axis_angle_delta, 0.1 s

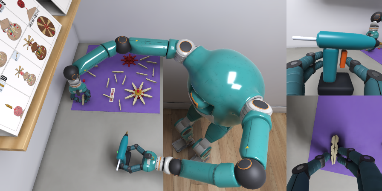R 640 -419 21, 0 0 -100, -95 33 0, 16, tips 0 -18 146, 12 16 147, -12 14 146. L 630 28 115, 67 -74 -8, -74 -67 -1, 46, tips 0 33 146, 12 -31 147, -12 -31 147. Base. Camera 742 356 1067, -32 -47 -82, -82 57 -1

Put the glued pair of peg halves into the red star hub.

right position: 0.0 0.0 -0.1; rotation: -0.52 -0.81 -0.29 0.1; gripper: 1.9; thumb: 0.0 0.0 0.0; index: 0.0 0.1 0.0; middle: 0.0 0.3 0.0
left position: 0.0 0.0 0.1; gripper: 3.1; thumb: 0.0 -0.6 -0.1; index: 0.0 0.4 -0.1; middle: 0.0 0.4 -0.1
base: 0.0 0.0 0.0
